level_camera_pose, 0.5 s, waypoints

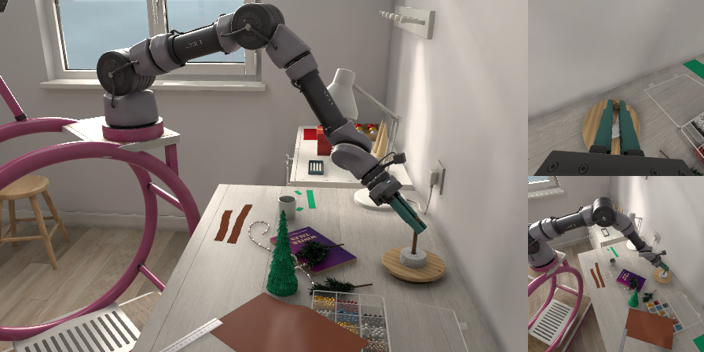R 366 521 1008, 62 63 -47, -61 0 -79, 9. Camera 646, 0 36 93, 100 1 0
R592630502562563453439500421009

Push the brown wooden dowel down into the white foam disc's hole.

R591636502561564452438500422000
